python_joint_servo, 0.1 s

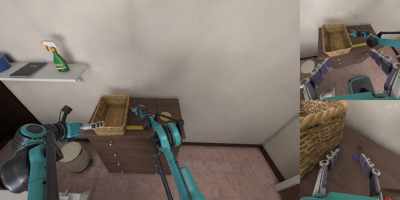R joints -21 75 131 8 35 170, 862 163 33, 73 37 -57, 45 -89 0, 67. L joints 41 -22 107 45 68 131, 425 300 366, 70 -25 -66, -9 -96 26, 116. Torso joints 309. Camera 58 5 872, 74 3 -68, 4 -100 0
right.servo_j([-0.366, 1.311, 2.291, 0.143, 0.611, 2.965])
right.gripper.move(0.067)
left.servo_j([0.718, -0.381, 1.871, 0.778, 1.194, 2.287])
left.gripper.move(0.116)
torso.move(0.309)

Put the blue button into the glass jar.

right.servo_j([-0.364, 1.324, 2.282, 0.144, 0.612, 2.963])
right.gripper.move(0.070)
